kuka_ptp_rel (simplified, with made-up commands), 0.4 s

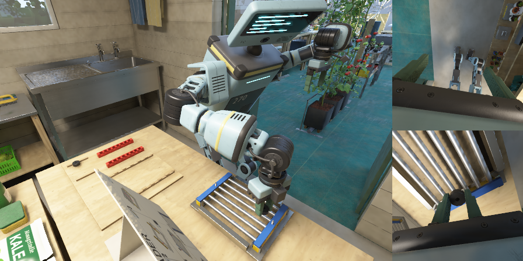R joints -50 124 70 81 98 -81 -146, 567 -416 81, -1 0 -100, 17 99 0, 28. L joints 148 46 -87 127 -59 97 -97, 352 175 275, 0 0 -100, 0 -100 0, 110. Torso joints 376. Base. Camera 782 -807 597, -70 50 -51, 59 81 -2

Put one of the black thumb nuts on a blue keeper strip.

R: PTP_REL {A1 -0.73, A2 2.95, A3 0.03, A4 -4.16, A5 0.51, A6 0.60, A7 -1.30}
R: GRIP(17.8)
